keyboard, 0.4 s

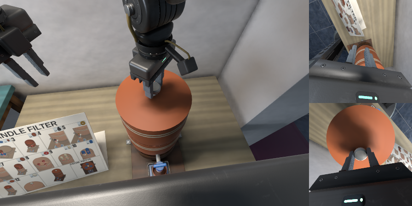R -1 314 251, 0 100 0, -53 0 -85, 37. L -262 246 230, 0 100 0, 37 0 93, 24. Base. Head -7 57. Camera 717, 0 84 54, 100 0 0

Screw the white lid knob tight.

R> z15
